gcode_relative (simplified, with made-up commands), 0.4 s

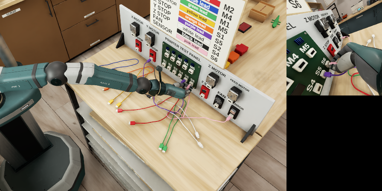R 590 727 77, -2 93 -36, 100 -1 -9, 0, tips 11 37 124, 16 58 126, 7 45 63. Base. Camera 1023 34 1009, -45 42 -78, 69 73 -1

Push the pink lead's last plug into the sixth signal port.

G91 G1 X1.0 Y-4.9 Z4.0 A0.1 B-1.6 C0.4 S0.0
M100 (index) -0.6 1.4 0.5
M100 (base) 0.0 0.0 0.1
